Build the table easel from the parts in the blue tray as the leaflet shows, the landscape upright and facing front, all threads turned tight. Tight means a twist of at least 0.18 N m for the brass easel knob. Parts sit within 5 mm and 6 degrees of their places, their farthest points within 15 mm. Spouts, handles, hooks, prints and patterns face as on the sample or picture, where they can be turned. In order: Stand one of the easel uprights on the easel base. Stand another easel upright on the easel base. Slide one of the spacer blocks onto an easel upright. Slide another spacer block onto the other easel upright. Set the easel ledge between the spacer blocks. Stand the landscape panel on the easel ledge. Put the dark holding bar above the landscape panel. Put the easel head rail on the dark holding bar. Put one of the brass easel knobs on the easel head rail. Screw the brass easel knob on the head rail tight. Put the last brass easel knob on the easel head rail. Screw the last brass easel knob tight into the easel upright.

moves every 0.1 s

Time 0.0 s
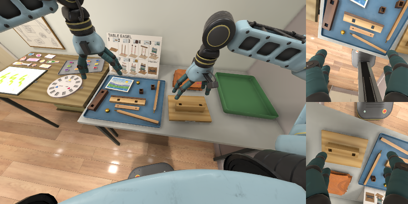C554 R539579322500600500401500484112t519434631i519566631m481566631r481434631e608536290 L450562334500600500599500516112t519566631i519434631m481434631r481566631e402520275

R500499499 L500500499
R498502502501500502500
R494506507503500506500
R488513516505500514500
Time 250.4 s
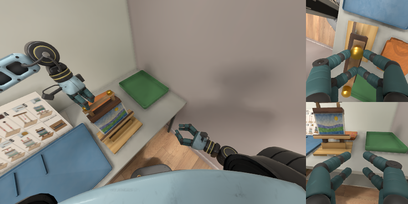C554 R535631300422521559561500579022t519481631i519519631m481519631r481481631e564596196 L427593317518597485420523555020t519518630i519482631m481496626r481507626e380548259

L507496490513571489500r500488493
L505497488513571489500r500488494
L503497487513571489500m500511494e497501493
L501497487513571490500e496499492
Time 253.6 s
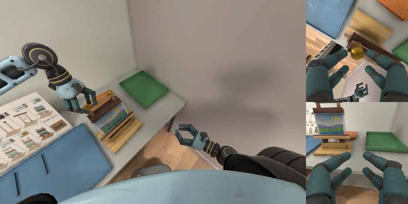C554 R535632301422521559561500579022t519481631i519519631m481519631r481481631e564596196 L429593313518597485512513598035t519526631i519474631m481475631r481525631e378549257

L500501510488434510500e503497506
L498501509489433510500
L496501508489433510500
L494502507488434510500
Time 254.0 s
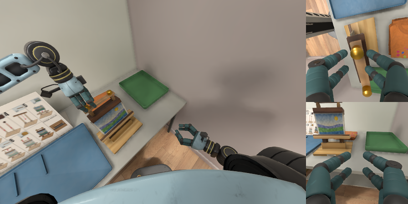C554 R535631301422521559561500579022t519481631i519519631m481519631r481481631e564596196 L427593317518597486436522574035t519526631i519474631m481475631r481525631e380548259

L492502505488434510500
L491502503488434510500
L491502501488433510500
L490502499488433510500e498494495
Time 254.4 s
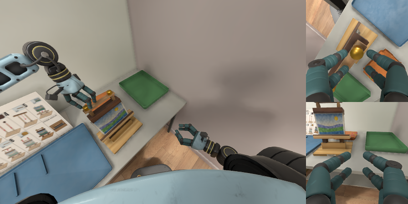C554 R535631300422521559561500579022t519481631i519519631m481519631r481481631e564596196 L424594318518597485402518501035t519526631i519474631m481475631r481525631e380548259

L491502497488433510500
L492501496489438509500
L495500496492456506500
hold
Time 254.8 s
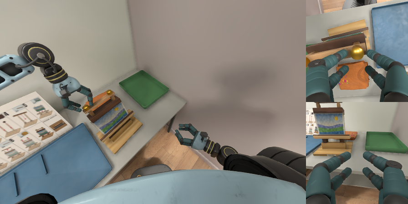C554 R535631301422521559561500579022t519481631i519519631m481519631r481481631e564596196 L421594317518597485422505438035t519526631i519474631m481475631r481525631e379546257

hold
L501499499500499501500
hold
hold
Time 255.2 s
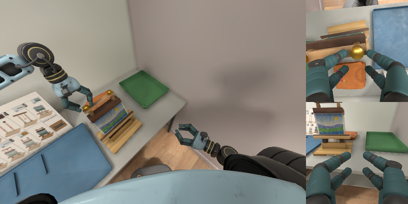C554 R535631301422521559561500579022t519481631i519519631m481519631r481481631e564596196 L421594317518597485423504436035t519526631i519474631m481475631r481525631e379546256

Lt500496500i500505500m500505500r500496500
hold
Lt500496500i500505500m500505500
Lt500496500i500505500m500505500r500496500
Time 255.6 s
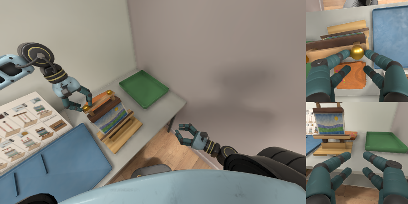C554 R535631301422521559561500579022t519481631i519519631m481519631r481481631e564596196 L421594317517597486423504436026t519521631i519479631m481480631r481521631e379546257

Lt500496500i500505500m500505500r500496500
Lt500499500i500502500m500505500
Lt500501500i500500499m500505500r500496501
Lm500505500
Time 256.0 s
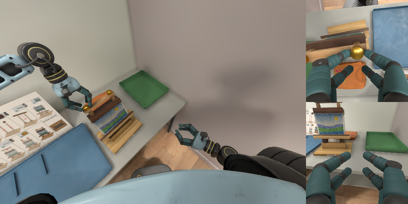C554 R535631301422521559561500579022t519481631i519519631m481519631r481481631e564596196 L421594317517597486423504436025t519521631i519480631m481486631r481517631e379546257

Lm500505500r500496500
Lm500505500r500495500
Li500499500m500505500r500494500
Lm500505500r500495500
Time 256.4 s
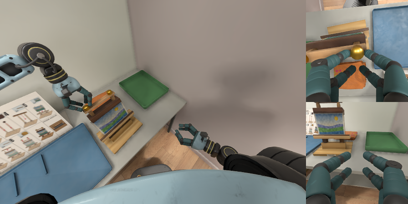C554 R535631301422521559561500579022t519481631i519519631m481519631r481481631e564596196 L421594317517597485423504436025t519521631i519479631m481492631r481511631e379546257

Lm500505500r500495500
Lr500495500
Lr500495500
Lt500489496i500517494m500516491r500483491
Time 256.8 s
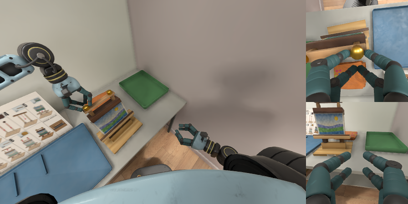C554 R535631301422521559561500579022t519481631i519519631m481519631r481481631e564596196 L421594317517597485423504436025t519521631i519479631m481494632r481507632e379546257

Lt500496500i500504500m500502499r500496499
Lt500497499i500505498m500508496r500492496
Lt500485494i500523490m500525485r500475485
Lt500474487i500538477m500538470r500462470
L501500499501503499500t500471484i500542472m500541464r500459464
L504499500504520497500r500459464
L508498501507540494500
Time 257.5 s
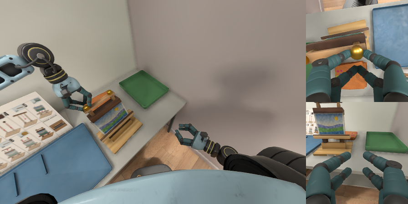C554 R535631301422521559561500579022t519481631i519519631m481519631r481481631e564596196 L422595317518597486419506441019t519517629i519482630m481496630r481506631e379546256

L511498500509554492500
L512497499510559492500
L513497497511561491500
L512497496511561491500
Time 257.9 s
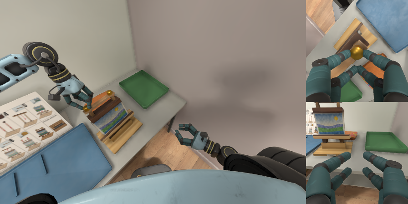C554 R535631300422521559561500579022t519481631i519519631m481519631r481481631e564596196 L425594317518597485402519506019t519517629i519482630m481496630r481505631e379547258

L511497495511561491500e501501502
L510497493511561492500e500499500
L509497492511561491500
L507496491510560491500
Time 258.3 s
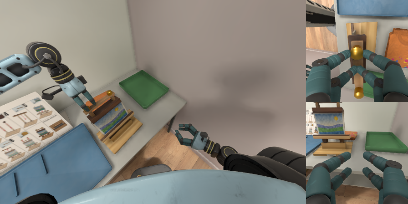C554 R535631300422521559561500579022t519481631i519519631m481519631r481481631e564596196 L429593316517597485435522573019t519517629i519482630m481496630r481505631e380548259

L505496490510560491500
L504497490510557492500
L502497492507540494500
Lt499473486i500542471
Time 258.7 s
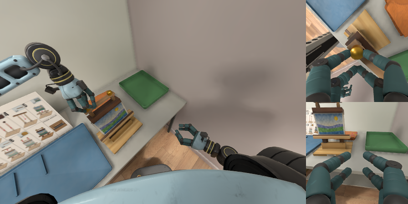C554 R535631300422521559561500579022t519481631i519519631m481519631r481481631e564596196 L430593313517597485496516599019t519517629i519482630m481496630r481505631e379549258

L501498497501507499500
hold
L501499499
hold
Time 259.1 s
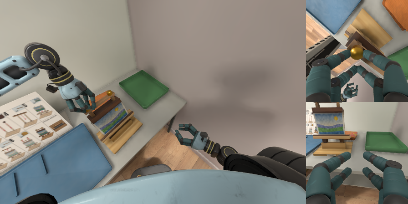C554 R535631300422521559561500579022t519481631i519519631m481519631r481481631e564596196 L430593312517597485502515599019t519517629i519482630m481496630r481506631e379549257

L501499499500501500500
L501499497502510499500
L501499495504520498500
L500499494505528497500
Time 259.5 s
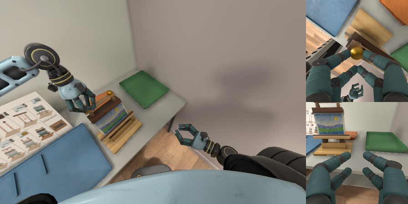C554 R535631300422521559561500579022t519481631i519519631m481519631r481481631e564596196 L430593312516598485517512598019t519517629i519482630m481496630r481506631e379549257

L500499494505528497500
L500499495503520497500
hold
hold
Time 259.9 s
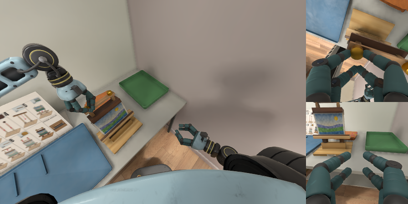C554 R535631300422521559561500579022t519481631i519519631m481519631r481481631e564596196 L430593311516598485538508592019t519517629i519482630m481496630r481506631e378550256

L501499499500501500500
hold
L501499498501503500500
L500499496503515498500
L499499495504527497500e498499497
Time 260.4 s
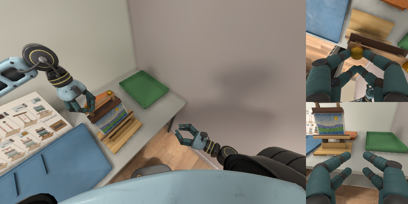C554 R535631300422521559561500579022t519481631i519519631m481519631r481481631e564596196 L430593310516598485543507590019t519517629i519482630m481496630r481505631e378550256

L499499495504525497500e499499498
Le499499498
hold
hold
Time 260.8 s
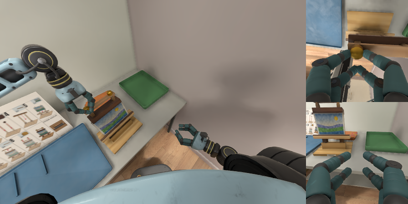C554 R535632300422521559561500579022t519481631i519519631m481519631r481481631e564596196 L429593309515598485561502579019t519517629i519482630m481496630r481506631e378550255

hold
L500500498501505500500
L500500497501510499500
L500500497501509499500
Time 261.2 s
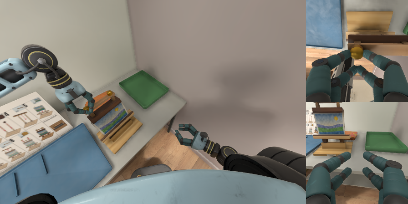C554 R535632300422521559561500579022t519481631i519519631m481519631r481481631e564596196 L429593309515598485566501575019t519517629i519482630m481496630r481506631e378550255

hold
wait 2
L500499499t500486494i500524488m500523485r500476485
L500498499t499500500i500499500m500499500r500499500
Lt500502500i500498500m500498500r500502500
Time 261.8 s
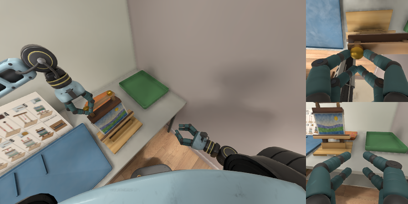C554 R535632301422521559561500579022t519481631i519519631m481519631r481481631e564597196 L429593309515598485568501574022t519519630i519480630m481494631r481507631e378550255

Lt500503500i500496500m500497500r500504500
L501496499t500510500i500490500m500486499r500515499
L501493499t499516501i500487501m500478500r500521500
L502486498t499510501i500493501
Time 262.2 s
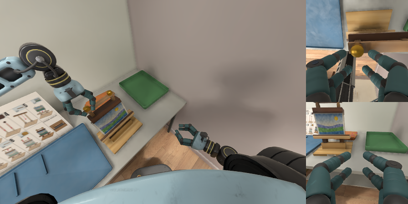C554 R535632301422521559561500579022t519481631i519519631m481519631r481481631e564597196 L429591309515598485568501573045t519532630i519470631m481479631r481522631e378550256

L506480495t500501501i500499500
L518477485
L531478475t500497500
L541481465m500499500
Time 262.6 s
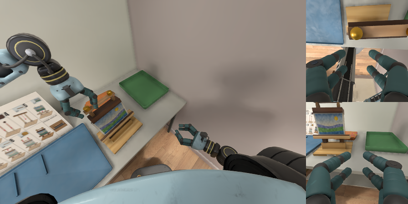C554 R535632301422521559561500579022t519481631i519519631m481519631r481481631e564597196 L435584304515598485568501573043t519530631i519471631m481471631r481529631e378548256

L545483462e503491506
L539487466e503491506
L529491475e503493506
L517496485e502497504
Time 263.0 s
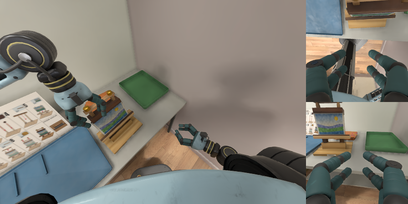C554 R534632301422521559561500579022t519481631i519519631m481519631r481481631e564597196 L447580293514598485568501573042t519530631i519471631m481471631r481529631e379545258

Le501499502
hold
hold
hold
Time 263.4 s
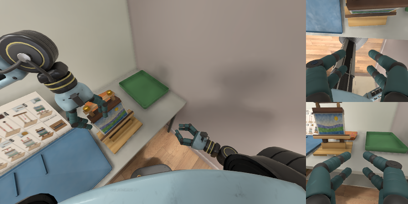C554 R535631301422521559561500579022t519481631i519519631m481519631r481481631e564596196 L449579292515598485568501573042t519530631i519471631m481471631r481529631e380544259

hold
hold
hold
hold
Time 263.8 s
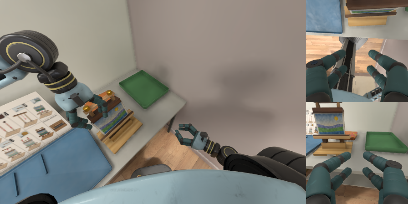C554 R535631301422521559561500579022t519481631i519519631m481519631r481481631e564596196 L449579292515598485568501573042t519530631i519471631m481471631r481529631e380544259

hold
hold
hold
hold
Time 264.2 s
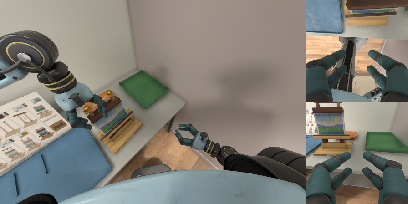C554 R535631301422521559561500579022t519481631i519519631m481519631r481481631e564596196 L449579292515598485568501573042t519530631i519471631m481471631r481529631e380544259

done
